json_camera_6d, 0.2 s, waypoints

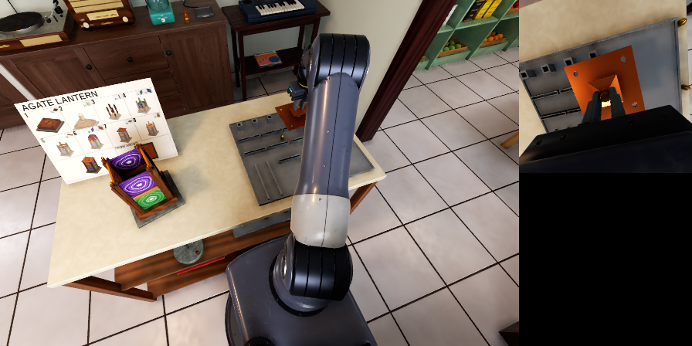R 155 -264 909, -6 40 92, 93 -31 20, 17. Base. Camera 757, 0 -55 -84
{"arm": {"position": [0.155, -0.264, 0.909], "rotation": [-0.362, -0.864, 0.350, 0.930, -0.311, 0.195], "gripper": 0.017}, "base": [0.000, 0.000, 0.000]}

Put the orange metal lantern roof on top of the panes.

{"arm": {"position": [0.070, -0.244, 0.853], "rotation": [-0.328, -0.875, 0.355, 0.943, -0.280, 0.182], "gripper": 0.000}, "base": [0.000, 0.000, 0.000]}
